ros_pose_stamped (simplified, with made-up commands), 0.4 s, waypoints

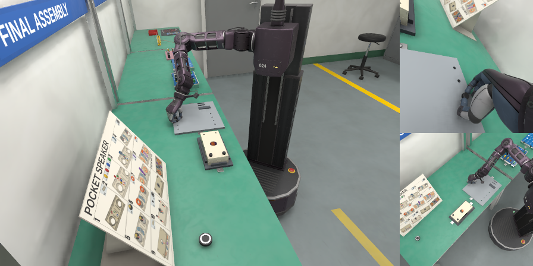R 457 -349 -3, 1 0 -100, 98 -20 1, 5, tips 15 25 90, 15 49 91, 5 36 61, -8 34 55, -18 33 49. Base. Camera 1288 281 624, -71 -42 -56, -48 87 -5
pose: {position: {x: 0.4566, y: -0.3492, z: -0.0029}, orientation: {x: 0.775, y: 0.632, z: 0.005, w: 0.004}}
gripper: {position: 0.0051}
thumb: {thumb_x: 0.0146, thumb_y: 0.0251, thumb_z: 0.0897}
index: {index_x: 0.0152, index_y: 0.0493, index_z: 0.0911}
middle: {middle_x: 0.0053, middle_y: 0.0363, middle_z: 0.0611}
ring: {ring_x: -0.0079, ring_y: 0.0339, ring_z: 0.0547}
little: {little_x: -0.0182, little_y: 0.0329, little_z: 0.0492}
base: {forward: 0.0000, left: 0.0000, turn_left: 0.000}

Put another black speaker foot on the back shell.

pose: {position: {x: 0.4576, y: -0.3460, z: 0.0173}, orientation: {x: 0.775, y: 0.632, z: 0.005, w: 0.004}}
gripper: {position: 0.0027}
thumb: {thumb_x: 0.0146, thumb_y: 0.0271, thumb_z: 0.0895}
index: {index_x: 0.0154, index_y: 0.0466, index_z: 0.0904}
middle: {middle_x: 0.0052, middle_y: 0.0362, middle_z: 0.0587}
ring: {ring_x: -0.0089, ring_y: 0.0343, ring_z: 0.0512}
little: {little_x: -0.0172, little_y: 0.0329, little_z: 0.0473}
base: {forward: 0.0000, left: -0.0001, turn_left: 0.000}
